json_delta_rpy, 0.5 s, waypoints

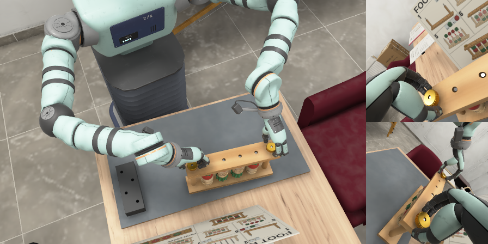R 625 -52 168, 0 1 -100, 23 97 1, 33, tips 13 16 104, 18 62 105, 3 62 106. L 678 175 168, 0 0 -100, -100 -7 0, 34, tips 13 -16 104, 17 -63 105, 3 -62 105. Camera 990 -202 1077, -47 18 -86, 44 90 -5

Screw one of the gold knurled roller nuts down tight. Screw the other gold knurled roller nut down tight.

{"right": {"position": {"x": -0.1, "y": 0.6, "z": -0.5}, "grip": 0.12, "thumb": {"thumb_x": 0.0, "thumb_y": 10.5, "thumb_z": 0.0}, "index": {"index_x": 0.0, "index_y": -6.0, "index_z": 0.0}, "middle": {"middle_x": 0.0, "middle_y": -6.0, "middle_z": 0.0}}, "left": {"position": {"x": -0.5, "y": 0.5, "z": -0.5}, "rotation": {"roll": -0.1, "pitch": 0.0, "yaw": 0.5}, "grip": 0.11, "thumb": {"thumb_x": 0.0, "thumb_y": -10.5, "thumb_z": 0.0}, "index": {"index_x": 0.2, "index_y": 10.4, "index_z": 0.0}, "middle": {"middle_x": 0.0, "middle_y": 5.7, "middle_z": 0.0}}}
